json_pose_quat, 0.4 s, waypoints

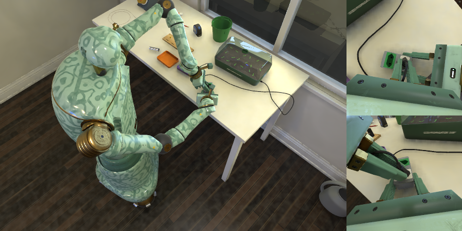R 533 224 819, 9 84 -53, 99 -11 0, 45. L 530 231 850, 50 -5 -86, -10 -99 0, 13. Camera 425 -639 1949, -6 53 -84, 100 3 -5
{"right": {"position": [0.533, 0.224, 0.819], "rotation": [0.324, -0.650, -0.585, -0.363], "gripper": 0.045}, "left": {"position": [0.530, 0.231, 0.850], "rotation": [0.014, 0.964, -0.050, 0.262], "gripper": 0.013}}

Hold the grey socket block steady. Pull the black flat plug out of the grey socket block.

{"right": {"position": [0.531, 0.225, 0.810], "rotation": [0.324, -0.652, -0.585, -0.359], "gripper": 0.035}, "left": {"position": [0.532, 0.231, 0.875], "rotation": [0.016, 0.964, -0.047, 0.261], "gripper": 0.000}}
